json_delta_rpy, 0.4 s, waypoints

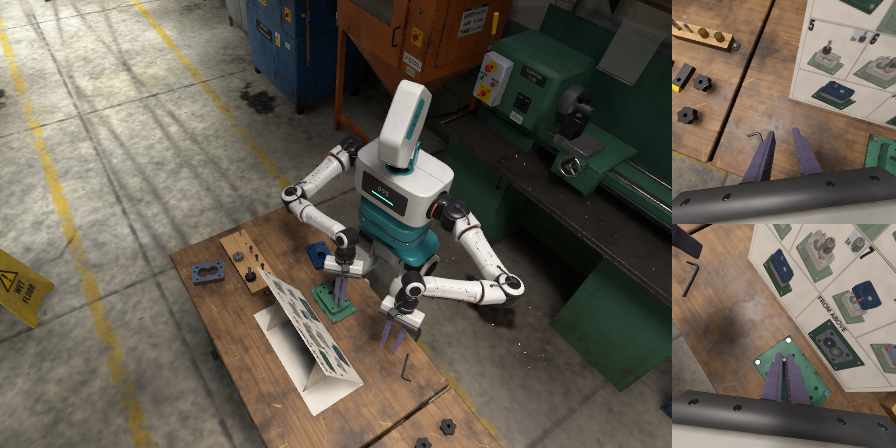R 457 94 960, 26 17 -95, 56 -83 0, 7. L 488 341 999, 33 8 -94, 22 -98 0, 32. Base. Camera 1111 630 2310, -50 -44 -75, -69 72 4

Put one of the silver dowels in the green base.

{"right": {"position": {"x": -0.1, "y": 0.0, "z": -9.3}, "grip": 0.00}, "left": {"position": {"x": 0.1, "y": -0.3, "z": -0.1}}, "base": {"forward": -0.2, "left": 0.0, "turn_left": 0.0}}
